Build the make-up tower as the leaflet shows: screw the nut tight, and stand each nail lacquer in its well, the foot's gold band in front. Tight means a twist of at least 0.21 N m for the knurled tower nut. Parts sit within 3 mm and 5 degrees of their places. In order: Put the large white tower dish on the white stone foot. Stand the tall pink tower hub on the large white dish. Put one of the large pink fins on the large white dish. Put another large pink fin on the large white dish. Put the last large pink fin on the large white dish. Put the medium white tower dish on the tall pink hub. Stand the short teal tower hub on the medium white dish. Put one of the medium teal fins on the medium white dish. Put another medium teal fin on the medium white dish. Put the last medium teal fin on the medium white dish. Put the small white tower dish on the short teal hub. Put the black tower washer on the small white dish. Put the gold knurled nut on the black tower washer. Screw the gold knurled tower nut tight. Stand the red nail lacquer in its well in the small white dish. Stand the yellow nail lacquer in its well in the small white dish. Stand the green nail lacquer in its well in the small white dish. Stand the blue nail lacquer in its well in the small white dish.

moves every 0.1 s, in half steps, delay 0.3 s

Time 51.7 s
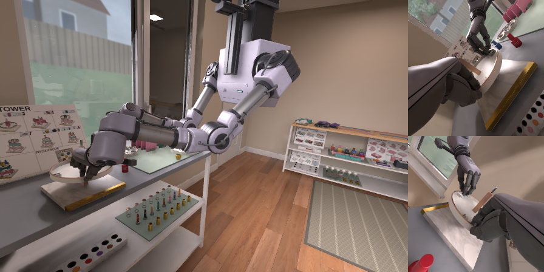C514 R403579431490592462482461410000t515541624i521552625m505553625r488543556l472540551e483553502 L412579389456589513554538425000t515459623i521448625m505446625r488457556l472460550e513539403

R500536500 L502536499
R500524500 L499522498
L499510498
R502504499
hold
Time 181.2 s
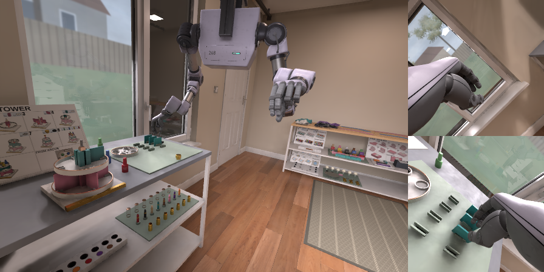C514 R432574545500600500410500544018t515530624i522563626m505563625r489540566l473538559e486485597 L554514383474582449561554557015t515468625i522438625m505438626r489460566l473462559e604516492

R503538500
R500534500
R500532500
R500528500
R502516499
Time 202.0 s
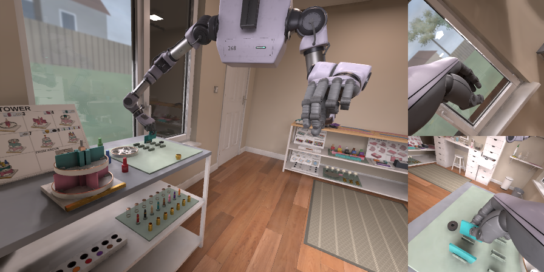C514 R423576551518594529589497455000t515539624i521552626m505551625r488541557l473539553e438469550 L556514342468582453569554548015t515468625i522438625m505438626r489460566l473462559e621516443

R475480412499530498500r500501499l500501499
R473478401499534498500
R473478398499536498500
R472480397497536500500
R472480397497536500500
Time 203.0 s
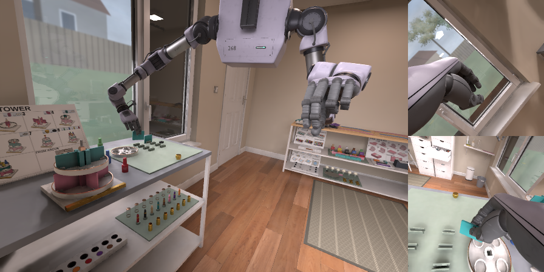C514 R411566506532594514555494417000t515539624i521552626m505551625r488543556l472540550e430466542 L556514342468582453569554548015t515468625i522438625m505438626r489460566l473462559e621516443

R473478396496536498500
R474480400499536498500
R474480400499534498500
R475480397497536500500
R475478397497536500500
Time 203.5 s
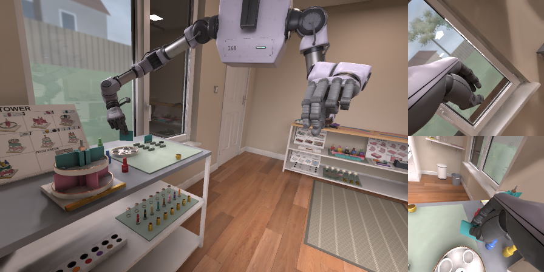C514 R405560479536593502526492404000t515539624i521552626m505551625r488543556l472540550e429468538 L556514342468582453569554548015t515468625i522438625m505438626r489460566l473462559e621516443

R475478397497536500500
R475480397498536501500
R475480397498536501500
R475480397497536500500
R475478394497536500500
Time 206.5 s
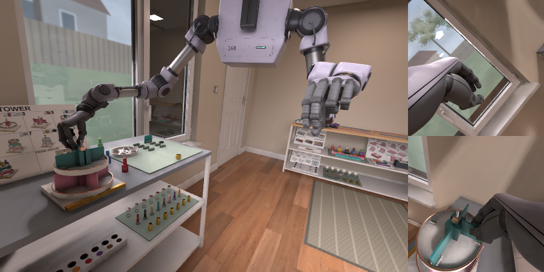C514 R388560414524593471448487415000t515539624i521552626m505552625r488543556l472540550e444501505 L556514342468582453569554548015t515468625i522438625m505438626r489460566l473462559e621516443

R500504500
hold
hold
Rt504522491i499485493m500491495
Rt501508497i500495498m500497498
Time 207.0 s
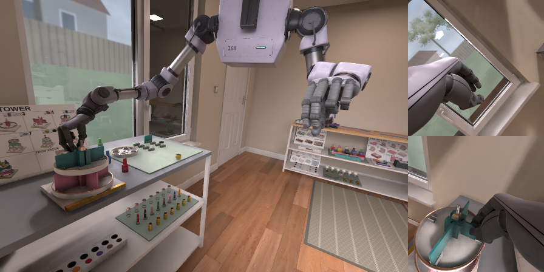C514 R388563414524593471448487416000t515539624i521552626m505552625r488543556l472540550e445502504 L556514342468582453569554548015t515468625i522438625m505438626r489460566l473462559e621516443

Rt500499500i500501500m500501500
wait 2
Rt500499500i500501500m500501500
Rt500497500i500503500m500503500
Rt500493500i501509499m500509500r500499503l500499503
Rt500492500i501511500m500509500r500498506l500499504
Rt500495500i501507500r500497507l500499505
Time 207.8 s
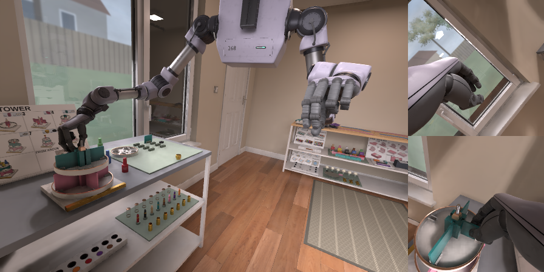C514 R388563414524593472448487416004t515536624i521555626m505554625r488543556l472540550e445502504 L556514342468582453569554548015t515468625i522438625m505438626r489460566l473462559e621516443

Rt500499500i500502500r500499506l500499505
Rr500500504l500499504
Rr500500503l500499503
Rt500501500
hold
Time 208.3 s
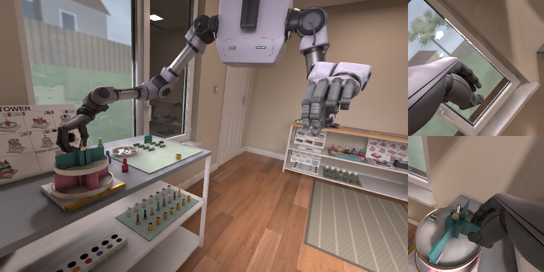C514 R388563414524593471448487416019t515529624i522564626m505563625r489540564l473538557e445502504 L556514342468582453569554548015t515468625i522438625m505438626r489460566l473462559e621516443

Rl500500501
hold
R500496500
R500478500
R501456504500498500500
R503446528500492503500
R507450554501482504500
R513476582502472506500
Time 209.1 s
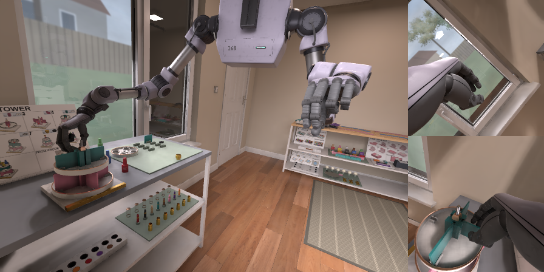C514 R388560414524593472448487415018t515530624i522564626m505563625r489540566l473538560e444501507 L556514342468582453569554548015t515468625i522438625m505438626r489460566l473462559e621516443

R517500599500466507500
R519516605500466507500
R520518609500464507500
R519518607500464507500
R517518609500464507500
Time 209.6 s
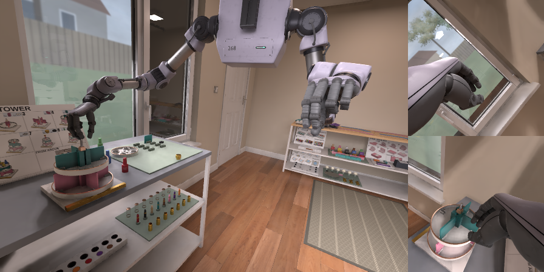C514 R391553432523594477467485407018t515530624i522564626m505563625r489540566l473538560e435486528 L556514342467582454569554548015t515468625i522438625m505438626r489460566l473462559e621516443

R517518609500464507500
R518516606500464507500
R519516607500464507500
R518516606500466507500
R517518609501466509500
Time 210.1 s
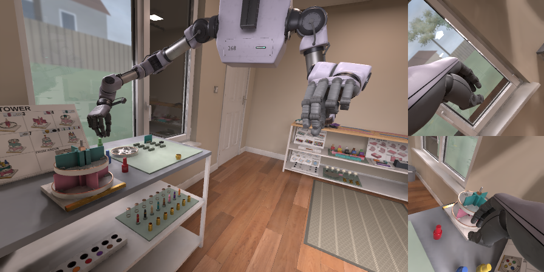C514 R396558460522596485499485401018t515530624i522564626m505563625r489540566l473538560e428467538 L556514342467582454569554548015t515468625i522438625m505438626r489460566l473462559e621516443

R517518609501464509500
R518518610501464509500
R520518609500464507500
R520518609500464507500
R520518606501464509500
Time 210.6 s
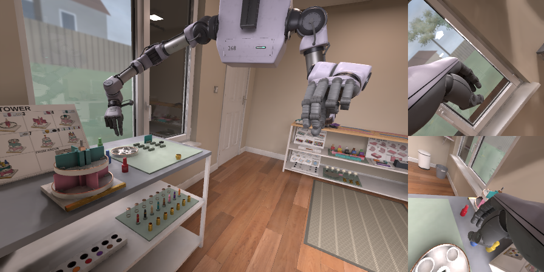C514 R401563487518598491530486406018t515530624i522564626m505563625r489540566l473538560e427458542 L556514342467582453569554548015t515468625i522438625m505438626r489460566l473462559e621516443

R519516607501466509500
R519516607501466509500
R519518607501466509500
R522520608501464509500
R520518609501464509500
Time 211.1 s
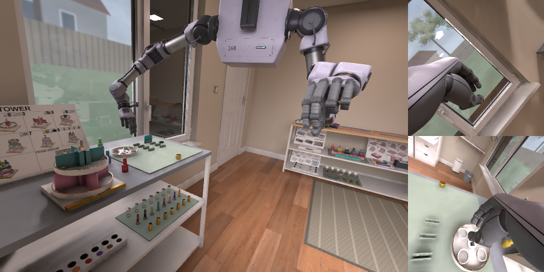C514 R406567515512599496558490419018t515530624i522564626m505563625r489540566l473538560e429457545 L556514342467582453569554548015t515468625i522438625m505438626r489460566l473462559e621516443

R519518605501466509500
R518518603501466509500
R520516599503468508500
R516512580502474506500
R510510555501482504500
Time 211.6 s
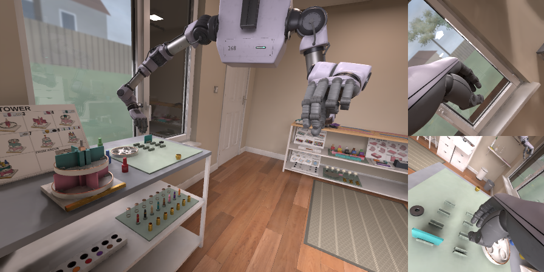C514 R411572542504600499581496441018t515530624i522564626m505563625r489540566l473538560e433461550 L556514342467582453569554548015t515468625i522438625m505438626r489460566l473462559e621516443

R504506529502490503500
R503502510501496502500
hold
R500500500
R500502500
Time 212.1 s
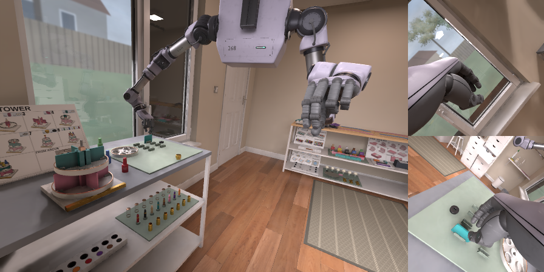C514 R414574558500600500590500456018t515530624i522564626m505563625r489540566l473538560e436463552 L556514342468582453569554548015t515468625i522438625m505438626r489460566l473462559e621516443

R499514498
R500528500
R500536500
R500536500
R497532500
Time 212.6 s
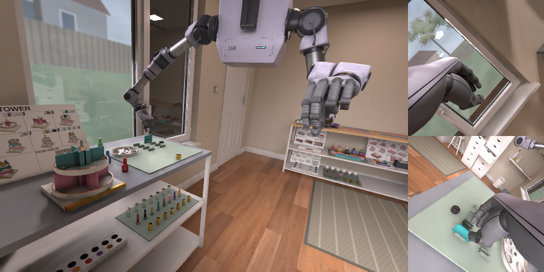C514 R413576558500600500590500456018t515530624i522564626m505563625r489540566l473538560e438467551 L556514342468582453569554548015t515468625i522438625m505438626r489460566l473462559e621516443

R500528500
R502516499
hold
hold
Rt500501500i500498500m500498500
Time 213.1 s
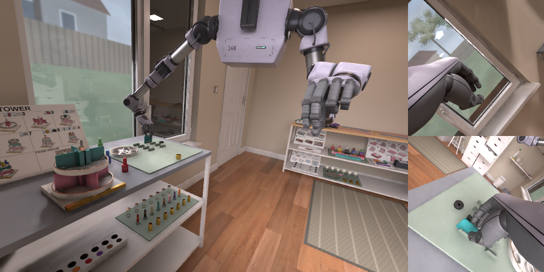C514 R413584558500600499590500456018t515530624i522564626m505563625r489540566l473538560e441478546 L556514342468582453569554548015t515468625i522438625m505438626r489460566l473462559e621516443

R500502500t500504501i499494500m500495500
Rm500495500
Rt500505500i499494500m500494500
Rt500506500i499494500m500494500
Rt500506500i499494500m500494500
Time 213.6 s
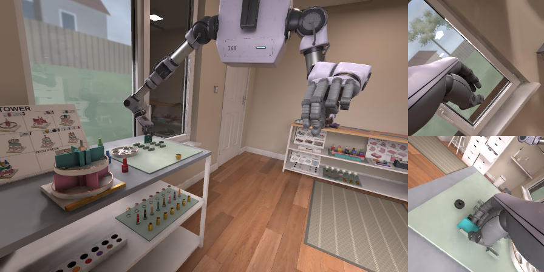C514 R413584558500600500590500456013t515532625i522560626m505560626r489540566l473538560e441478546 L556514342468582453569554548015t515468625i522438625m505438626r489460566l473462559e621516443

Rt500506500i500495500m500495500
Rt501507497i500495498m500497498
R500500500t502518492i499490495m500493495r500501498l500500498
Rt504528486i499485492m500488492r500500497
Rt504530485i499483492m500487492r500500497l500500497
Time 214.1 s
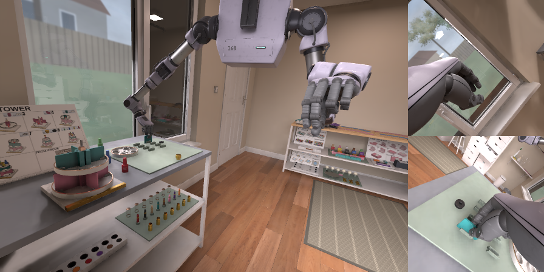C514 R413584558500600500590500456001t515538626i521554627m505553626r489540566l473538560e441478546 L556514342468582453569554548015t515468625i522438625m505438626r489460566l473462559e621516443

Rt504529486m500487493r500500497
R500496500r500500497l500500498
R498482501r500500497l500500498
R498466501r500500497l500500498
R498458501
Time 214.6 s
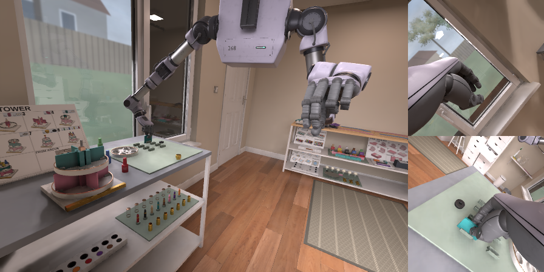C514 R414584558500600500590500456000t515540624i521554625m505552625r489540562l473538556e441478546 L556514342468582453569554548015t515468625i522438625m505438626r489460566l473462559e621516443

R500460500r500501497l500501498
R502474499
hold
Rr500502499l500501498
hold
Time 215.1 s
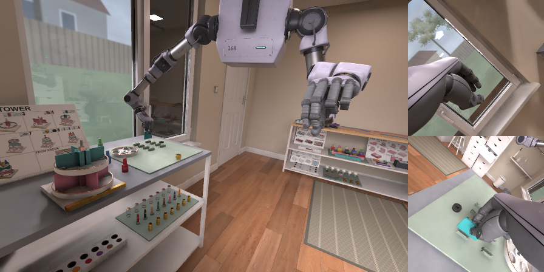C514 R413576558500600500590500456000t515540624i521554625m505552625r488541557l473538553e437465552 L556514342467582453569554548015t515468625i522438625m505438626r489460566l473462559e621516443

R498500497502502499500
R500494476506504498500
R500488448511506495500
R498482420519510491500
R497480398522514489500
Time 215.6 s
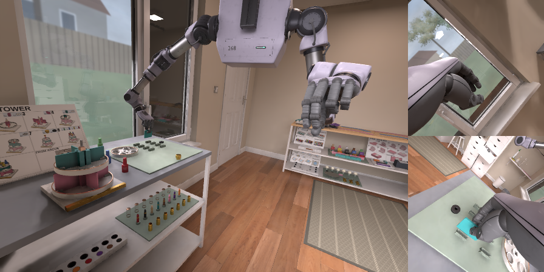C514 R413576557500600501589500455000t515540624i521554625m505552625r488543556l472540551e436463552 L556514342468582453569554548015t515468625i522438625m505438626r489460566l473462559e621516443

R500476388523516491500
R501476386522518494500
R500476384522518496500
R501476386522518499500
R501476386520520503500
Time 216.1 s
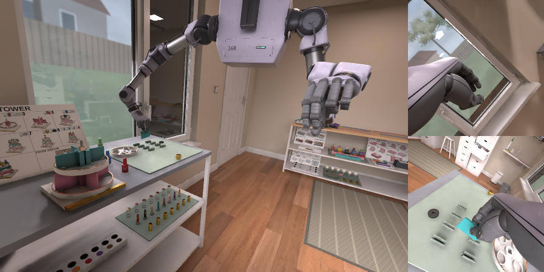C514 R414570535508598518584503446000t515540624i521554625m505552625r488543556l472540551e429456546 L556514342468582453569554548015t515468625i522438625m505438626r489460566l473462559e621516443

R502476387518522507500
R502476387516524508500
R502476387514524512500
R502478387511526515500
R502476387507530517500
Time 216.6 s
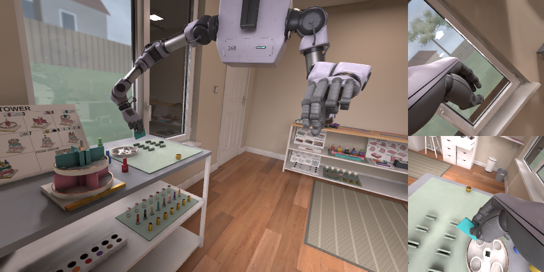C514 R414564506511594534573515434000t515540624i521554625m505552625r488543556l472540551e426457542 L556514342468582453569554548015t515468625i522438625m505438626r489460566l473462559e621516443

R503478392505532516500
R502478394501532519500
R502478394499534518500
R501478400496536518500
R501480410495536516500
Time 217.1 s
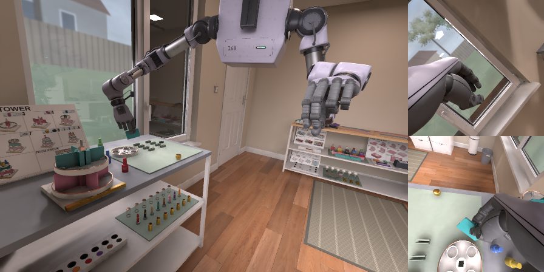C514 R414558478508592539552530420000t515540624i521554625m505552625r488543556l472540551e431471539 L556514342468582453569554548015t515468625i522438625m505438626r489460566l473462559e621516443

R503480416492534516500
R503482419489534515500
R502482422488534514500
R502484424487534512500
R501484427484534512500
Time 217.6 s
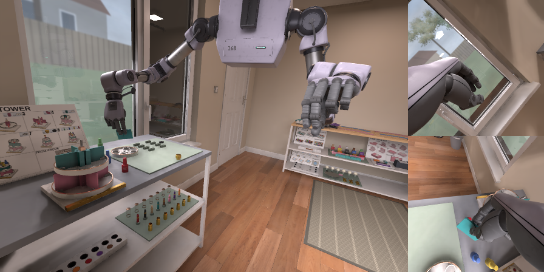C514 R414552453505594533520531407000t515540624i521554625m505552625r488543556l472540551e439488531 L556514342468582453569554548015t515468625i522438625m505438626r489460566l473462559e621516443

R503484429483534510500
R502484432481532509500
R500486436480532507500
R500486436479532508500
R500488436479530508500
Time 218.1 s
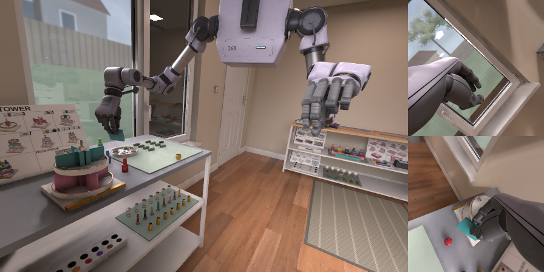C514 R415548433504598519488519403000t515540624i521554625m505552625r488543556l472540551e449502520 L556514342468582453569554548015t515468625i522438625m505438626r489460566l473462559e621516443

R497490431480530507500
R483498423484524505500
R470508418488518504500
R467514428i499482491m500488493l500501500
R474514450
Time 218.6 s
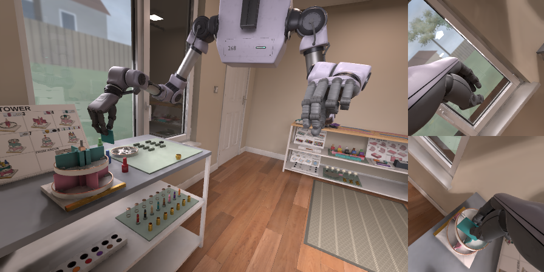C514 R414544415501600500461501408000t515540624i521554625m505552625r488543556l472540551e461512505 L556514342468582453569554548015t515468625i522438625m505438626r489460566l473462559e621516443

R482508476
R492504493
hold
hold
R503504500498504504500
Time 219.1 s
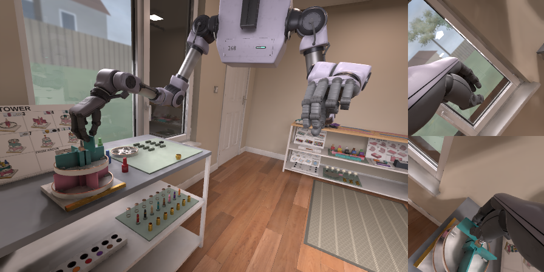C514 R407547402500600496456497410000t515540624i521553625m505552625r488543556l472540551e462512492 L556514342468582453569554548015t515468625i522438625m505438626r489460566l473462559e621516443

R504508499496508508500
R506512498
R502512499
R498518501
R498524501
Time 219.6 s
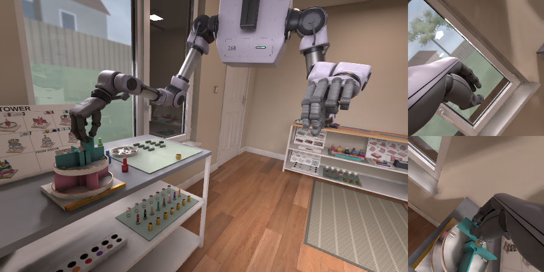C514 R408548402496600495453494412000t515540624i521553625m505552625r488543556l472540551e465513492 L556514342468582453569554548015t515468625i522438625m505438626r489460566l473462559e621516443

R500532500
R500536500
R498534501
R500528503
R500520500
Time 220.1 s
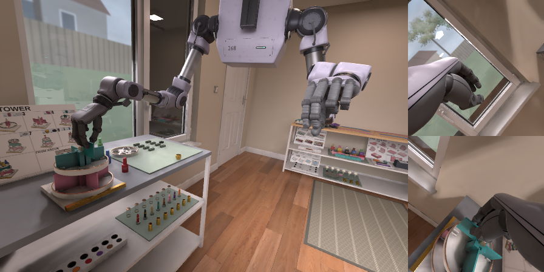C514 R408554402496600495453494412000t515540624i521553625m505552625r488543556l472540551e467514492 L556514342468582453569554548015t515468625i522438625m505438626r489460566l473462559e621516443

R500520500
R500518500
R498516501
R500512500
hold
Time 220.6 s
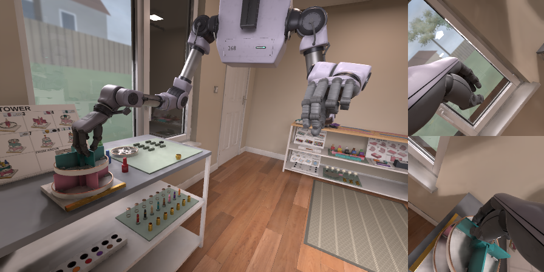C514 R408561402496600495453494412000t515540624i521553625m505552625r488543556l472540551e468514491 L556514342468582453569554548015t515468625i522438625m505438626r489460566l473462559e621516443

R501506502
hold
Rt503522490i499486494m500491495
Rt501508498i500495499m500497499
Rt500499500i500501500m500501500
hold
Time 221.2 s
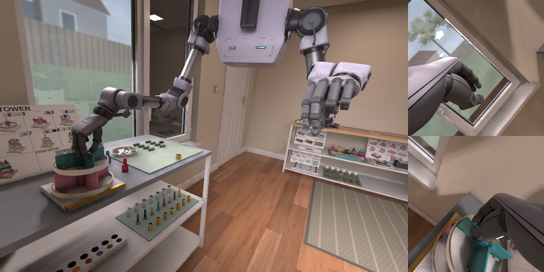C514 R407562402495600495453493412000t515540624i521554626m505553625r488543556l472541551e468514491 L556514342468582453569554548015t515468625i522438625m505438626r489460566l473462559e621516443

Ri500501499m500501499
Rt500500499
Rt500498500i500503500m500503500
Rt500493500i501507500m500507500r500499503l500499502
Rt500492500i501507500m500508500r500499505l500499504
Rt500495500r500499505l501498508
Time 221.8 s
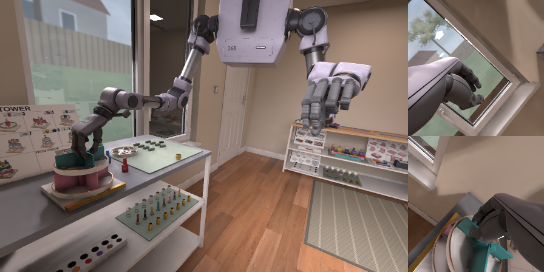C514 R407562401495600495453493412004t515537624i521556625m505555625r488543556l472541551e468514491 L556514342468582453569554548015t515468625i522438625m505438626r489460566l473462559e621516443

Rr500499505l500498506
Rr500499505l500499505
Rr500499504l500499506
Rl500500507
Rl500500507
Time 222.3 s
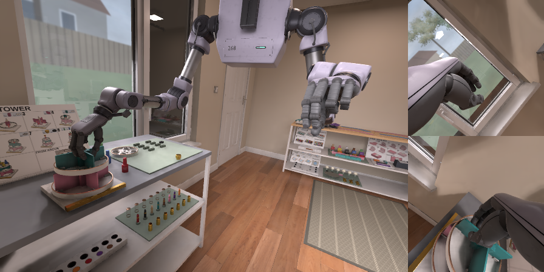C514 R407562401495600495453493412018t515530624i522563625m505563625r489541564l473538556e468514491 L556514342468582453569554548015t515468625i522438625m505438626r489460566l473462559e621516443

Rl500501507
hold
R501508502 L498502501
R501488502 L488516507502506499500
R507464500 L473534514503512498500
R530452493495490494500l500501500 L455554523506520495500
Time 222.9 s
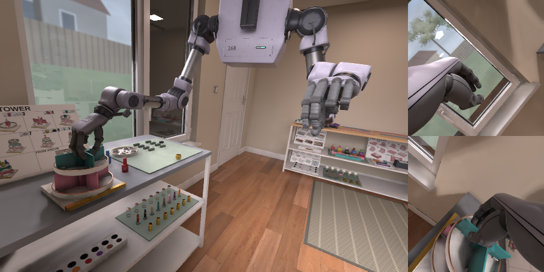C514 R407561402494600495453492412018t515530624i522563625m505563625r489540566l473536561e469515491 L556514342468582453569554548015t515468625i522438625m505438626r489460566l473462559e621516443

R561460488491480491500l500500496 L444570531509524496500
R590488484487474489500t501504500i500499500m500499500l500500495 L439578535509528496500
R605514481487470489500t500501500m500500501 L436580534509528496500
R611528479485468489500t501503500i500499500m500499500l500500498 L435580533511528495500
R608530478485468489500t500499500 L433580534511528495500
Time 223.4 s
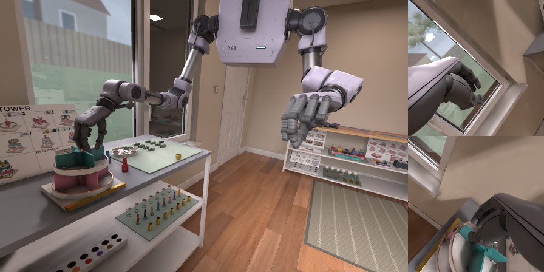C514 R416553400499600491460491409018t515530624i522563625m505563625r489540566l473538562e471516494 L546527347464585462577550540015t515468625i522438625m505438626r489460566l473462559e610519446

R608528478485468489500 L436580534511530495500
R610530477485468489500 L438580533509530496500
R610530477486468488500 L436578534509528496500
R611532479486468488500m500501500 L434580535511528495500
R609530480485470489500t500504499i500498500m500499500l500500499 L436576534510528493500
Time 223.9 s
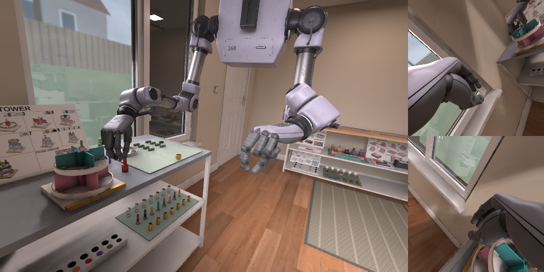C514 R443559394511597480485482403015t515532624i522562625m505562625r489540566l473538559e485519495 L529547357461590480587544523015t515468625i522438625m505438626r489460566l473462559e595519445

R608530478485470489500t500500501i500500501m500500501l500499500 L442570530508526494500
R607530477486470488500t500503500i500499500m500499500l500500499 L453558524506520495500
R601528479487470489500t500499500i500501500m500501500l500500501 L466542518506514498500
R581520483489476491500t500499500m500499500 L484520509
R561516488491482494500m500500501 L494508505
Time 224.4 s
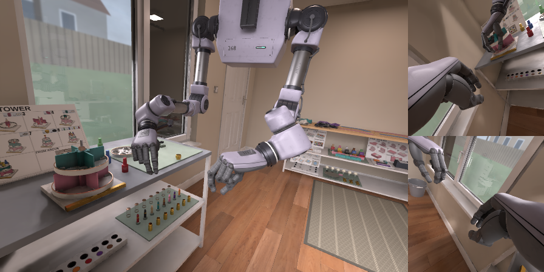C514 R472567388526593473509470405014t515533624i522562626m505562625r489540566l473537559e498519491 L513567366462592496592538504015t515468625i522438625m505438626r489460566l473462559e581517439

R531508495495490496500
hold
hold
Rm500500499
B500499499
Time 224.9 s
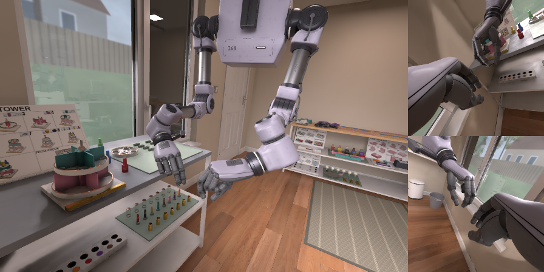C514 R488571385536589471522462410015t515532624i522562626m505562626r489540566l473537560e502519488 L510571368462593500593538501015t515468625i522438625m505438626r489460566l473462559e579517437

B498494493
L500500500 B494485482
B490474468
B486464456
B482454445
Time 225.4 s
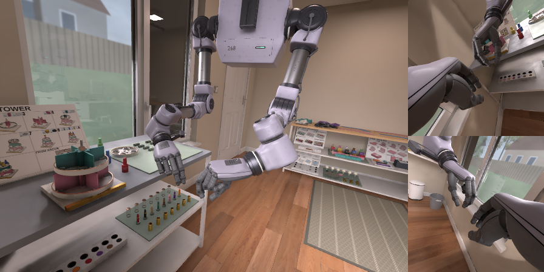C514 R485571388535589470520461410015t515532624i522562626m505562625r489540566l473537560e500519491 L506571370462593500593538499015t515468625i522438625m505438626r489460566l473462559e577517439

B478446434
B475441426
R500502503 B473437421
B472435420
B473436421
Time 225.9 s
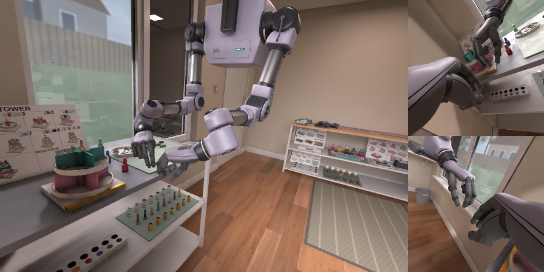C514 R449571423529589464502462408015t515532624i522562626m505562625r489540566l473537560e486519521 L467571401463593508591538481015t515468625i522438625m505438626r489460566l473462559e550517454

B474439424
B476443428
B479448435
B481454443
B485463455
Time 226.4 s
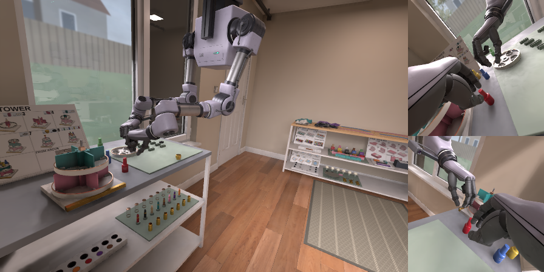C514 R415571482518589457476462411015t515532624i522562626m505562625r489540566l473537560e477519565 L426571456467593518582538457015t515468625i522438625m505438626r489460566l473462559e521517483

B490474468
B495485481
hold
hold
hold
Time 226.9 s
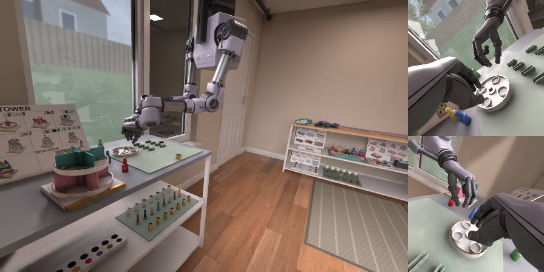C514 R404571516511589455463462415015t515532624i522562626m505562625r489540566l473537560e478519589 L411571489470593523574538445015t515468625i522438625m505438626r489460566l473462559e509517502

hold
hold
hold
hold
R499516498501500502500 L502516499
